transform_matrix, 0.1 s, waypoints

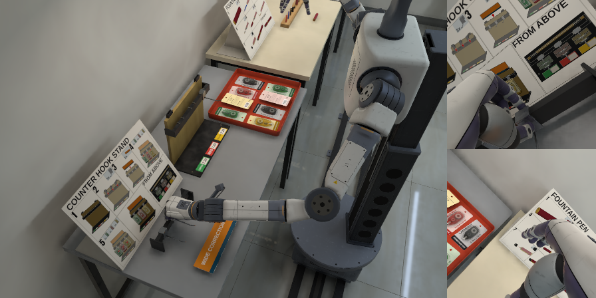R 348 -519 357, 0 0 -100, 100 0 0, 96, tips 15 -12 123, 21 106 124, 4 106 125, -13 107 122, -28 104 102. L 669 443 54, 37 -8 -92, -91 19 -38, 7, tips 15 -30 124, 16 -62 126, 7 -44 67, -10 -41 59, -21 -40 54. Base. Camera 343 1162 1182, 14 -68 -72, -98 -19 0
right matrix: 0.000 1.000 0.000 0.348 1.000 0.000 0.000 -0.519 0.000 0.000 -1.000 0.357; gripper: 0.096; thumb: 0.015 -0.012 0.123; index: 0.021 0.106 0.124; middle: 0.004 0.106 0.125; ring: -0.013 0.107 0.122; little: -0.028 0.104 0.102
left matrix: -0.204 -0.905 0.373 0.669 -0.979 0.188 -0.078 0.443 0.000 -0.381 -0.925 0.054; gripper: 0.007; thumb: 0.015 -0.030 0.124; index: 0.016 -0.062 0.126; middle: 0.007 -0.044 0.067; ring: -0.010 -0.041 0.059; little: -0.021 -0.040 0.054
base: 0.000 0.000 0.000

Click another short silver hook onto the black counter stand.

left matrix: -0.196 -0.903 0.382 0.669 -0.981 0.181 -0.074 0.443 -0.002 -0.389 -0.921 0.057; gripper: 0.000; thumb: 0.016 -0.041 0.121; index: 0.018 -0.050 0.122; middle: 0.007 -0.044 0.065; ring: -0.010 -0.042 0.057; little: -0.021 -0.041 0.053
base: 0.000 0.000 -0.001
